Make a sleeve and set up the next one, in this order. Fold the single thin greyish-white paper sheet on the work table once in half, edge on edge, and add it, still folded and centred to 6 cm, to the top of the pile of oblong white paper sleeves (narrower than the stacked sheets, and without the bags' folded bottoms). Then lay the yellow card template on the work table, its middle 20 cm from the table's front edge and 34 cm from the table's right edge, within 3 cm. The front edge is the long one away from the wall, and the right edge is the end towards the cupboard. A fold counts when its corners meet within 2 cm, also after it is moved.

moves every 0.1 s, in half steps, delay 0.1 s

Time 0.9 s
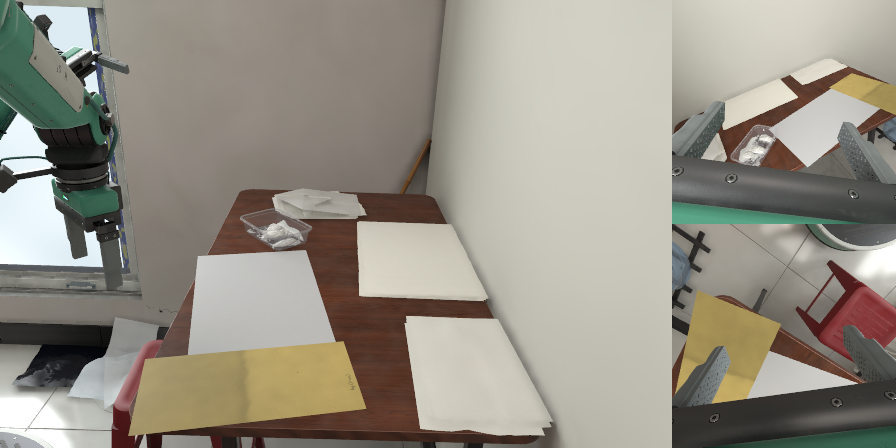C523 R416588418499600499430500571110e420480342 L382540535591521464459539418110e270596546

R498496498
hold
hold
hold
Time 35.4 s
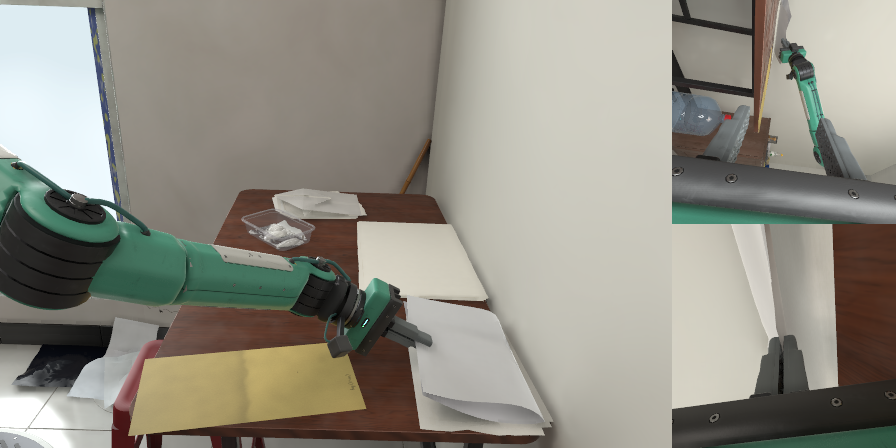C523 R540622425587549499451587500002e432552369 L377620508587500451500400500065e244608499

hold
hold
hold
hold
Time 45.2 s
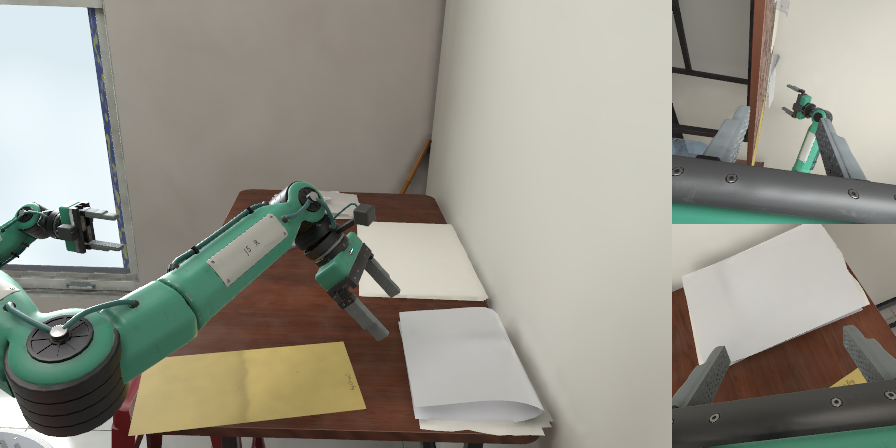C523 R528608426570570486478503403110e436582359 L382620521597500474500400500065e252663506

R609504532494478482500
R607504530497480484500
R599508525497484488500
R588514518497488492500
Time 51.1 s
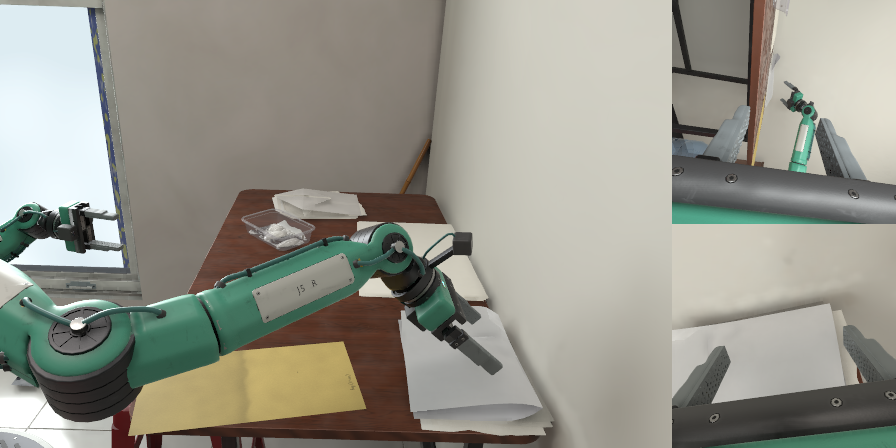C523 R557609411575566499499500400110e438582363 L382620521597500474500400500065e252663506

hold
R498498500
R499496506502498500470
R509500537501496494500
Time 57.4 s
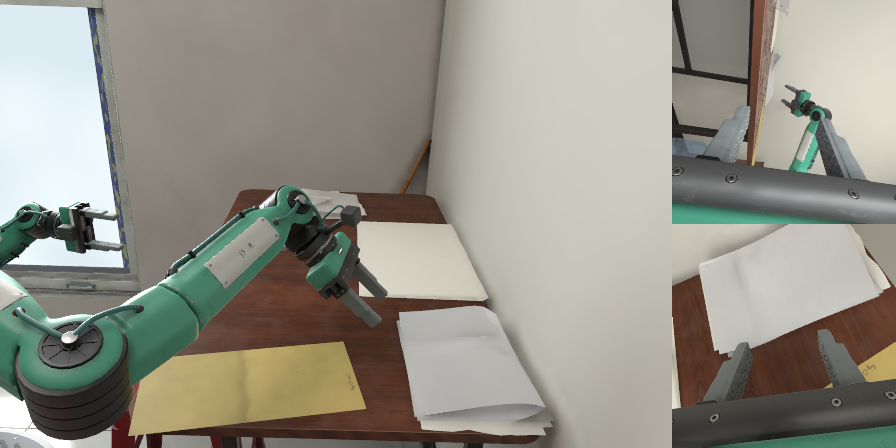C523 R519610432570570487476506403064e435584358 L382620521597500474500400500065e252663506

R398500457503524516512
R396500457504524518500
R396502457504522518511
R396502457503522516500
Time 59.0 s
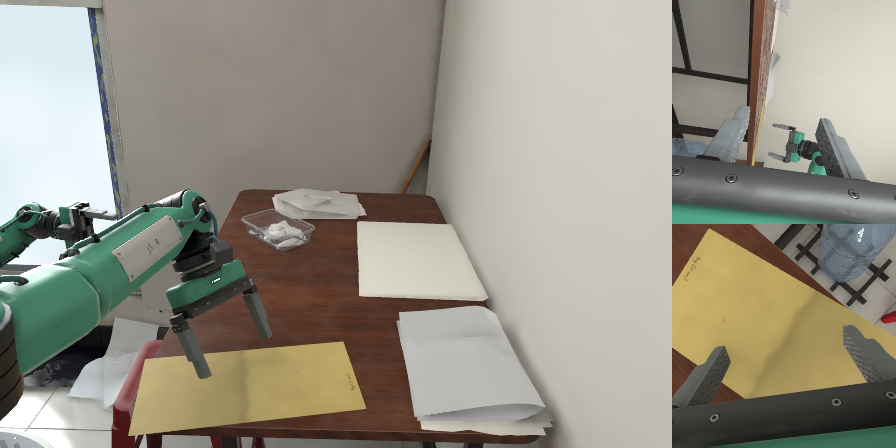C523 R467620410540587469439500421110e423565337 L382620521597500474500400500065e253663506

R498542500
R498528500
R498514500
hold
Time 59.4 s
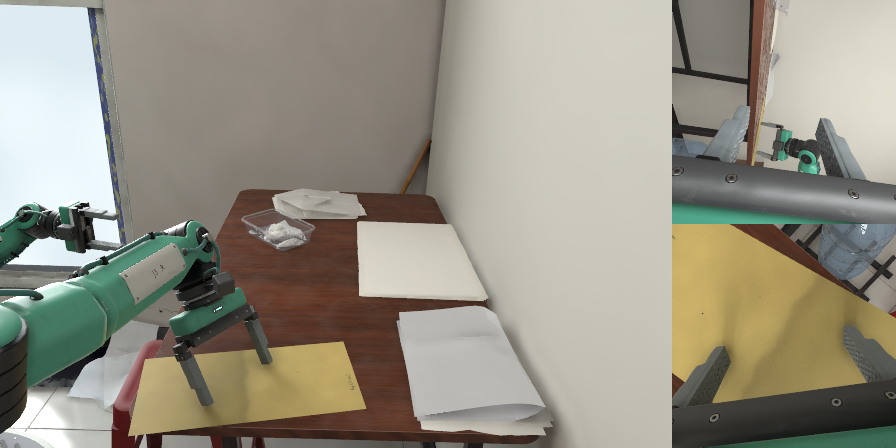C523 R467630410540586469439499421110e424567338 L382620521597500474500400500065e252663506

R498514500
hold
R499514506502498502500
R505514528502484502500
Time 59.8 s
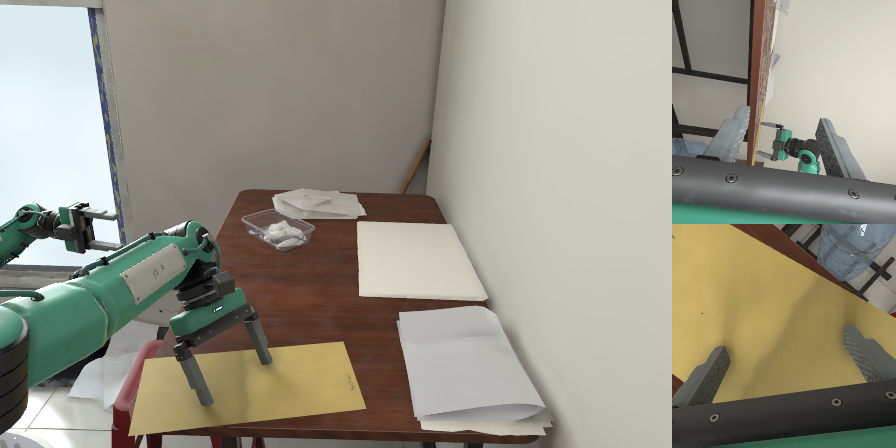C523 R467630410540586468439499421110e424568338 L382620521597500474500400500065e253663506

R509516553502470502500
R508516568502464502500
R504516568502462502500
R504514560502460502500
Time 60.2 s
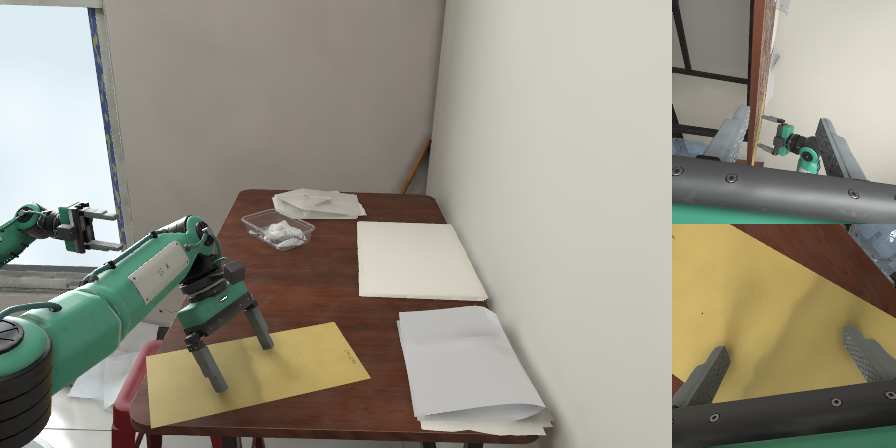C523 R469630421545586477456499410110e426574342 L382620521597500474500400500065e253663506

R503514554500460502500
R502514546500460502500
R502514542500460502500
R504514542500462502500
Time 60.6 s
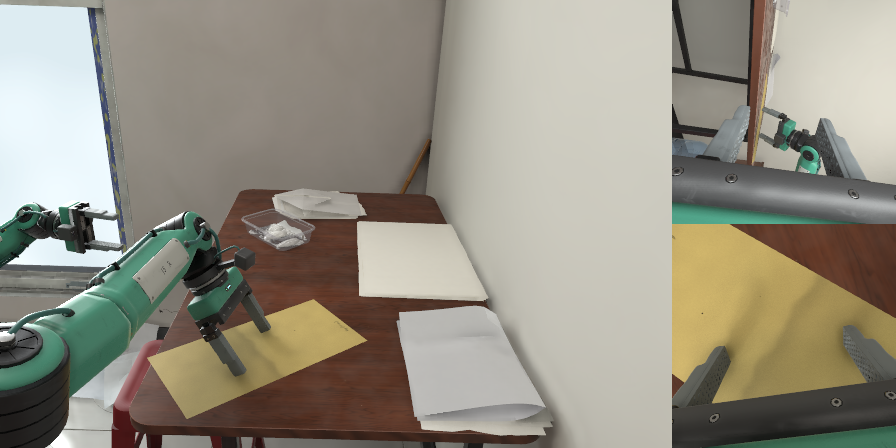C523 R470630431550586490483499401110e428578345 L382620521597500474500400500065e253663506

R506514546500462502500
R511514551500460502500
R513514555500460502500
R513514559500460502500
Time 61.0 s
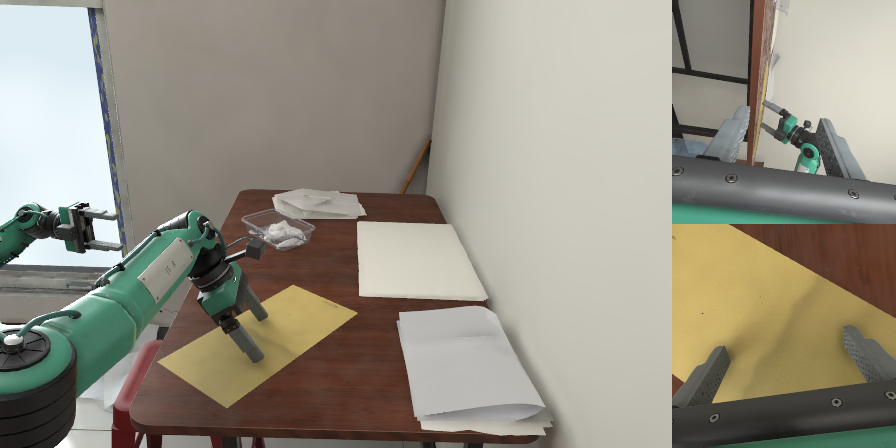C523 R472630441551586505510499401110e429579346 L382620521597500474500400500065e253663506

R512514561498462502500
R514514561498462502500
R517514559498460502500
R522514560498460502500
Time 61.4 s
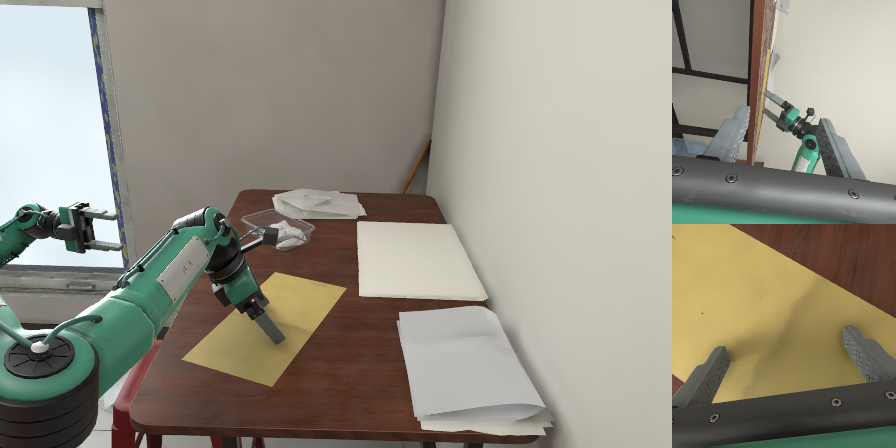C523 R476630453547586519538499407110e431584351 L382620521597500474500400500065e253663506

R524514562498462500500
R522512566498462500500e518524545
R520512562498466500500
R512512541498478500500
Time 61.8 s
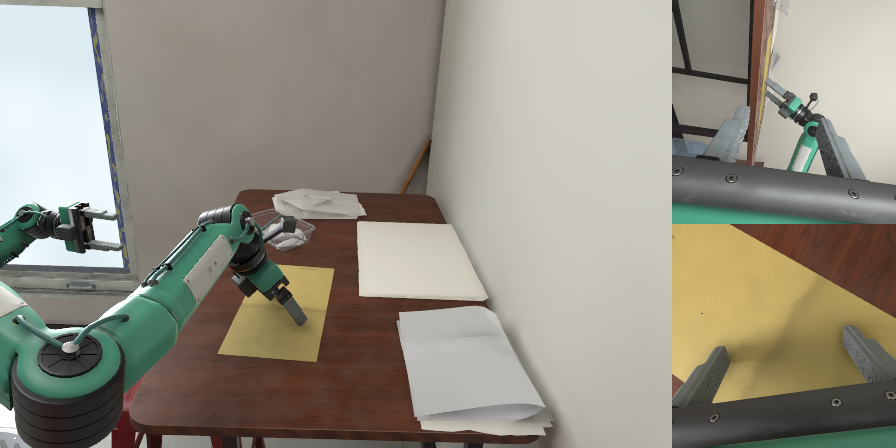C523 R480630466540587531562500421110e434589359 L382620521597500474500400500065e253663506

R503512516
hold
hold
R494484501
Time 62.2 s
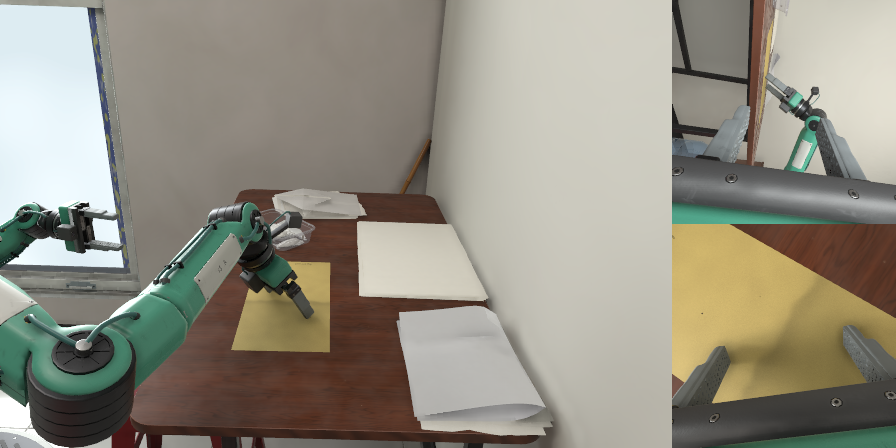C523 R482630470538587533567500425110e436590362 L382620521597500474500400500065e253663506

R488456497
R475428490
R460418480
R447416475
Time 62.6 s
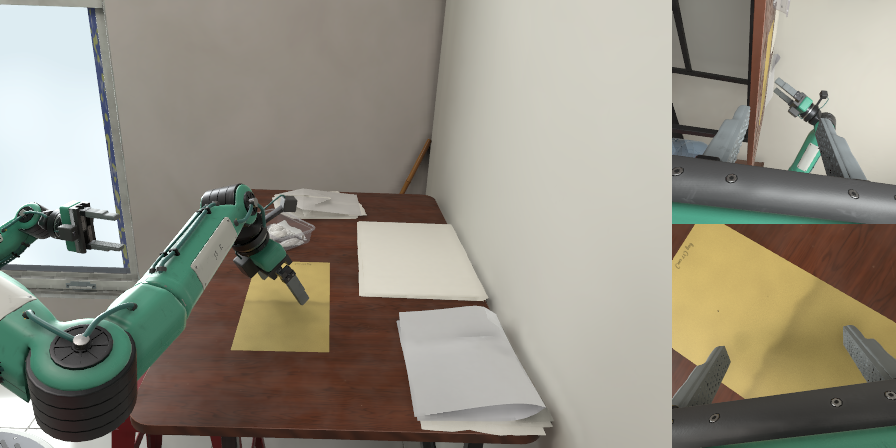C523 R478620468537587533567499425110e436587361 L382620521597500474500400500065e253663506

R443416473502502500500
R441416473
R443420475
R464450483
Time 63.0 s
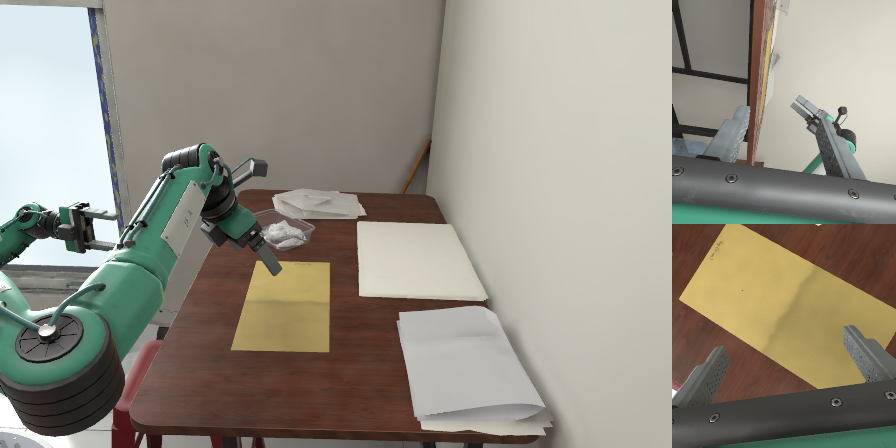C523 R467602462538586533566500425110e435580356 L382620521597500474500400500065e253663506

R486482495
hold
hold
hold
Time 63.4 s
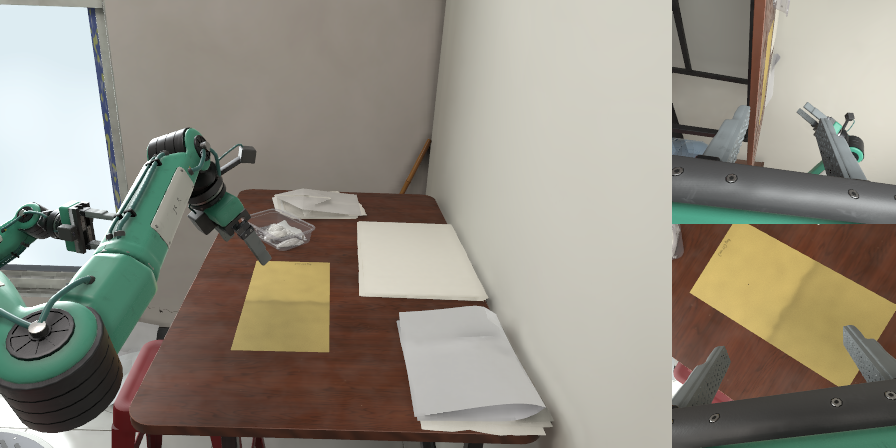C523 R464599461538586533566500425110e434578355 L382620521597500474500400500065e253663506

hold
hold
hold
hold
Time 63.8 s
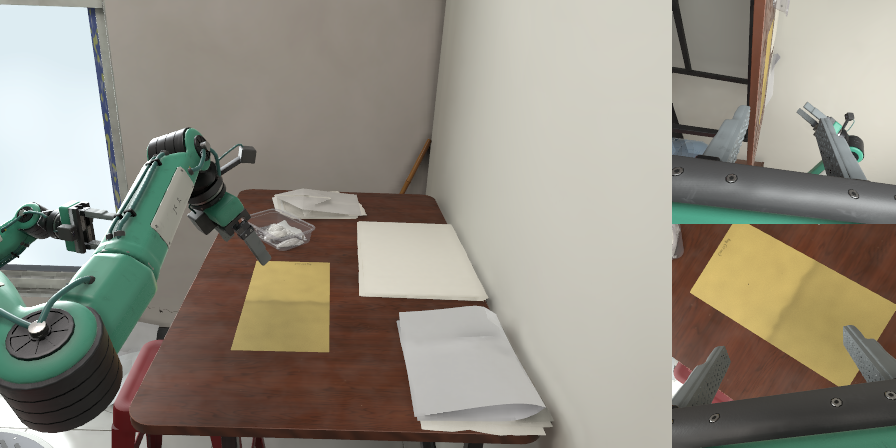C523 R464598461538586533566500425110e434578355 L382620521597500474500400500065e253663506

hold
hold
hold
hold
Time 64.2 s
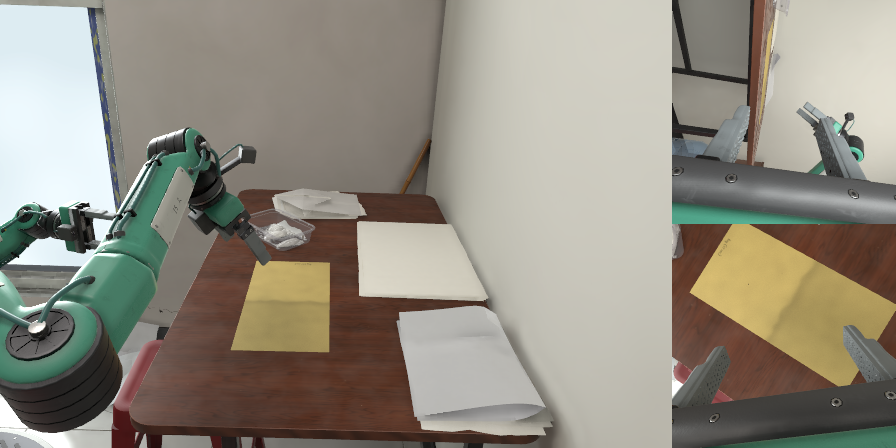C523 R464599461538586533566500425110e434578355 L382620521597500474500400500065e253663506

done
